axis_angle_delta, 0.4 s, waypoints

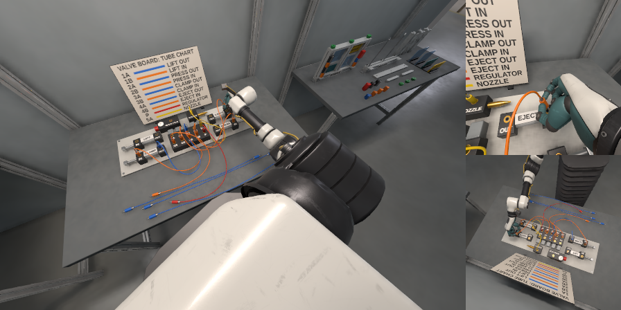R 548 -487 80, 42 35 -84, 66 -75 1, 2, tips 18 34 107, 19 58 108, 7 45 63, -10 44 55, -22 42 50. Base. Head -45 60. Camera 40 -53 695, 35 -35 -87, -71 -71 0

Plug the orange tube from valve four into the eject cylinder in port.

position: 0.0 0.0 -0.4; rotation: 0.65 0.42 -0.63 0.7; gripper: 0.0; thumb: 0.1 0.7 -0.3; index: 0.2 -0.7 -0.4; middle: 0.0 0.0 0.0; ring: 0.0 0.0 0.0; little: 0.0 0.0 0.0
base: 0.0 0.0 0.0
